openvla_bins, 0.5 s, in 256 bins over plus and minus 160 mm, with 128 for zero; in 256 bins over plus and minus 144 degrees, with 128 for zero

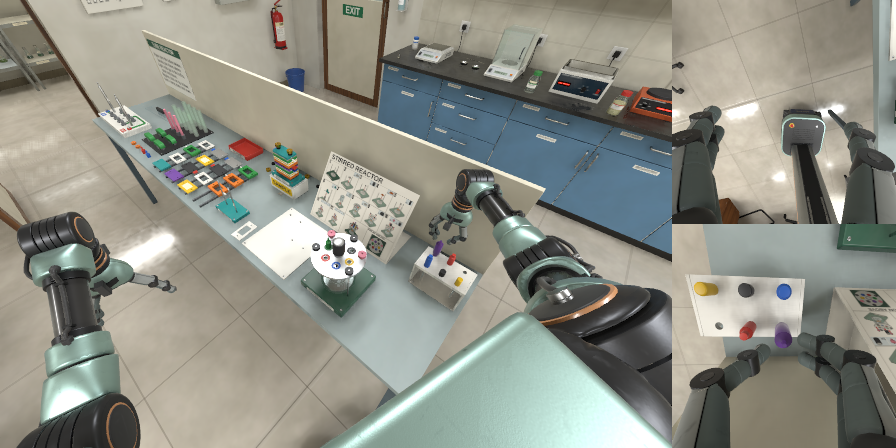R 351 44 901, -5 65 76, -80 -48 36, 29, tips 0 -23 145, 12 22 146, -12 23 146. L -458 179 630, 0 67 74, 87 -36 33, 126, tips 0 75 145, 12 -74 147, -12 -74 147. Base. Head -29 47. Camera 908, 0 -67 -74

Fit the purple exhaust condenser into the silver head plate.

129 144 147 128 128 128 58 128 128 128 128 128 128 128 128 128 128 128 128 128 128 128 255 128 128 128 128 128 128 128 128 128 128 128 128 128 128
